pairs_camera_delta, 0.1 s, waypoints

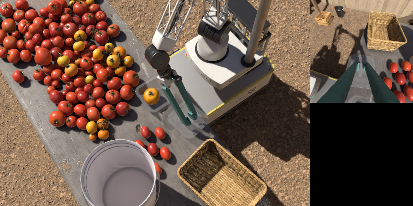R 172 74 1953, 40 67 62, -71 66 -25, 17. Camera 1895, -7 -41 -91

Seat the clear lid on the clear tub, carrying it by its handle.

position x=-6 y=-31 z=-63 rotation rx=+0.0 ry=+0.6 rz=+0.0 grip=-5
